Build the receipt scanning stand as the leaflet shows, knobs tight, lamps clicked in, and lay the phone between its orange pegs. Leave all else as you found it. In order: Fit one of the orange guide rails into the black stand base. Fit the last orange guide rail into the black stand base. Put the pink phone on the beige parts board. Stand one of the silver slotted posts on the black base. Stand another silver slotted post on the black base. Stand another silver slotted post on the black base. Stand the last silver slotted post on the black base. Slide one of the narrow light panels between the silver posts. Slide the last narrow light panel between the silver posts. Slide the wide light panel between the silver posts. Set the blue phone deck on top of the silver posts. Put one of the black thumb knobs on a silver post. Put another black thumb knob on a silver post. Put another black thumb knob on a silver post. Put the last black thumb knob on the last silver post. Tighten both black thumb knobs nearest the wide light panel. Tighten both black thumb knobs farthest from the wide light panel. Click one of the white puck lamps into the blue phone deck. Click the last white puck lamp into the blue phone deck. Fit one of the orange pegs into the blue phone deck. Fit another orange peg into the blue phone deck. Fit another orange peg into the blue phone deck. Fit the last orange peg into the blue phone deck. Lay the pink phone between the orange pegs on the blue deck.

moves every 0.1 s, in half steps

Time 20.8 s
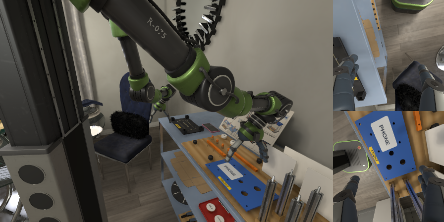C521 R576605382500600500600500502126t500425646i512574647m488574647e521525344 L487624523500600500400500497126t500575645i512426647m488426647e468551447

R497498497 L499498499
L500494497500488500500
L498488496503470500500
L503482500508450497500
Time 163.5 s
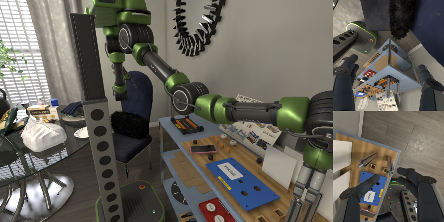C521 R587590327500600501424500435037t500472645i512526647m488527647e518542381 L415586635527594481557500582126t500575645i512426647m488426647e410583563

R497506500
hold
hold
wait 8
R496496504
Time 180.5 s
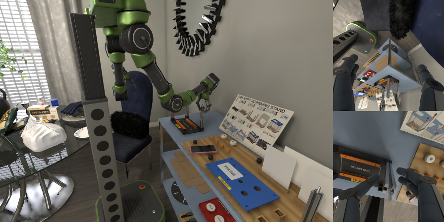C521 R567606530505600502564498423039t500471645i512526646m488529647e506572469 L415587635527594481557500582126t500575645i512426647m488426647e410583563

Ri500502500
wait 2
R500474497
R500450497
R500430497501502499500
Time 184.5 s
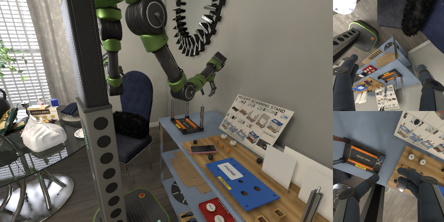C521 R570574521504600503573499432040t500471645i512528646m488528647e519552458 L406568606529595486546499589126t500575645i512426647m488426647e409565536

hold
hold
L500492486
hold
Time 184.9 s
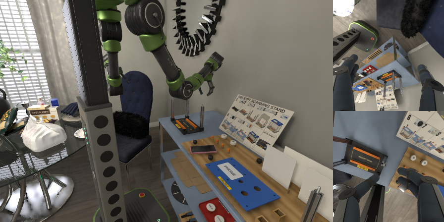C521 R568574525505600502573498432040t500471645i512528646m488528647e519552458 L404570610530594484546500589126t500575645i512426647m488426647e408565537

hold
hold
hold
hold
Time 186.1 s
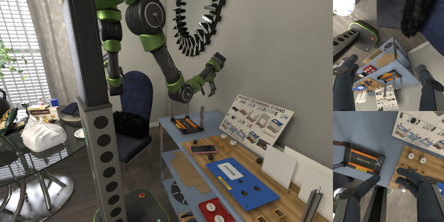C521 R570574519506600505568499427035t500474645i512526646m488525646e516556452 L404569609530594485546500589126t500575645i512426647m488426647e409565537

R524508352507540498500t500498501i500501501m500502501
R526508349504540498500
R526508349503540500500
R528510351503540500500m500501500
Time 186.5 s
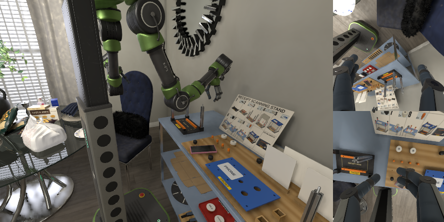C521 R574575495509599508549503413036t500473646i512526647m488526647e511561440 L404569609530594485546500589126t500575645i512426647m488426647e409565537

R528510348501540501500
R528510348500540500500
R528508348500540500500
R528508348500540500500
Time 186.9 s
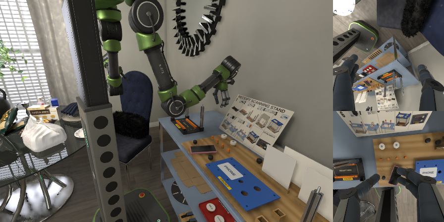C521 R579577472510599507530504405037t500472646i512526647m488526647e506564431 L404569609530594485546500589126t500575645i512426647m488426647e409565537

R528508348500540500500
R528510348500540500500
R528510348497540500500
R528510348497540500500
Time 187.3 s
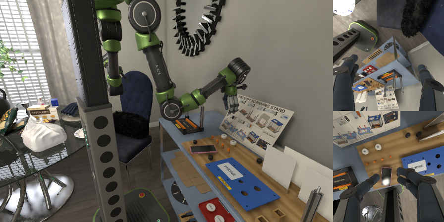C521 R583578449511599506509505400037t500472646i512526647m488526647e503565425 L404569609530594485546500589126t500575645i512426647m488426647e409565537

R528510348499538501500
R528508348499538501500
R529508349497536503500
R529508349496536504500
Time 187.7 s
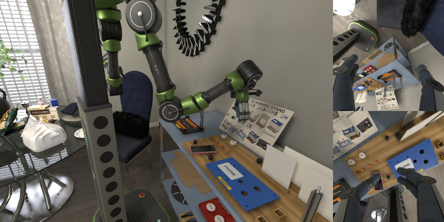C521 R588580426511599503488504401037t500472646i512526647m488526647e504565419 L404569609530594485546500589126t500575645i512426647m488426647e409565537

R529508349497534506500
R528508348497534509500
R528508348499532510500
R528510348498530511500
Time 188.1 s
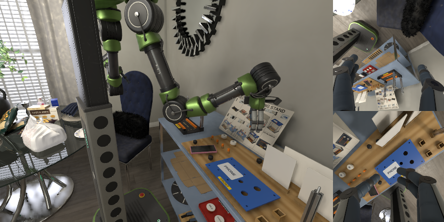C521 R593581402507600501471503404037t500472646i512526647m488526647e510562412 L405569609530594485546500589126t500575645i512426647m488426647e409565537

R529508349498530511500
R529508349499530510500
R529508349499534507500
R528508348500536503500
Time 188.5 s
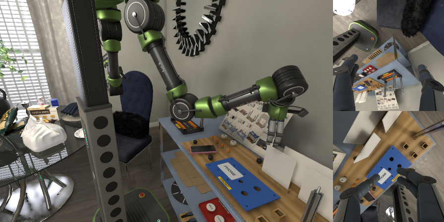C521 R598583379501600500455500411037t500472646i512526647m488526647e518557402 L405569609530594485546500589126t500575645i512426647m488426647e409565537

R525508348500538503500
R526508349500538500500
R525508351500538500500
R525508353500538500500
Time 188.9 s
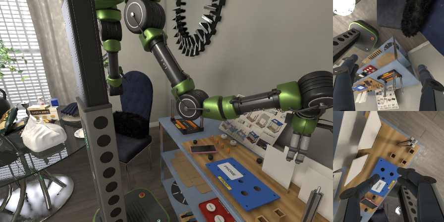C521 R602585356500600501438500421037t500472646i512526647m488526647e524550391 L405569609530594485546500589126t500575645i512426647m488426647e409565537

R524506366499534499500
R520506385499530499500
R514514417499520499500
R508522447499514499500
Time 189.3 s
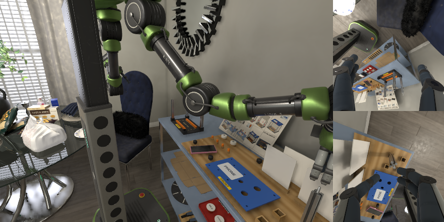C521 R606586337500600501426500433037t500472646i512526647m488526647e528542381 L405569608529594485546500589126t500575645i512426647m488426647e409565537

R503524473
R500522489
R498516496
R497512500
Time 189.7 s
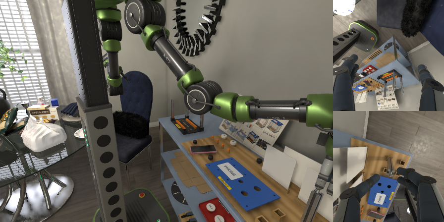C521 R606590334500600501424500435037t500472646i512526647m488526647e529541379 L405569608529594485546500589126t500575645i512426647m488426647e409565537

hold
hold
hold
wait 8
R497498503
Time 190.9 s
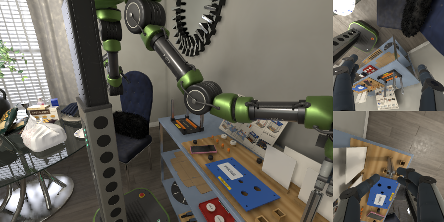C521 R606591334500600500424500435037t500472646i512526647m488526647e529541379 L405569608529594485546500589126t500575645i512426647m488426647e409565537

R496496504
hold
hold
hold
hold
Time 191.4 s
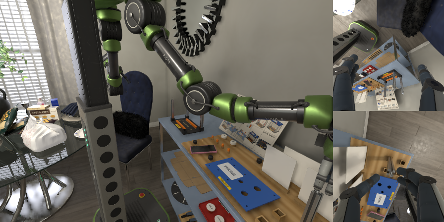C521 R606591334500600500424500435037t500472646i512526647m488526647e528541380 L405569608529594485546500589126t500575645i512426647m488426647e409565537

R494514500
R494528500
R494544500
R496550502
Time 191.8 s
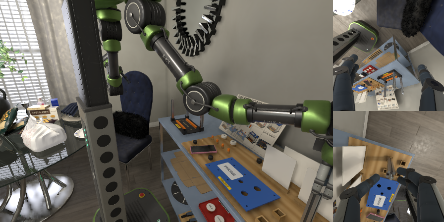C521 R606595334500600500424500435037t500472646i512526647m488526647e528542380 L405569608529594485546500589126t500575645i512426647m488426647e409565537

R497552500
R497550500
R497542500
R497532500
